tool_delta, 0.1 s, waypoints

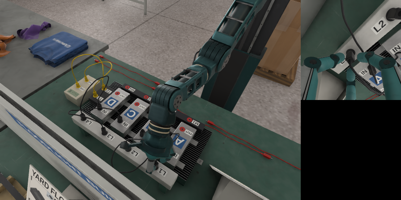R 33 596 269, 2 100 -2, 36 1 93, 30, tips 0 -23 153, 20 12 153, -20 12 152. Base. Camera 769, 2 74 67, 100 -3 0

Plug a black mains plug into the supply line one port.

R498498499499503500499t500500500i500500500m500500500 B500500500
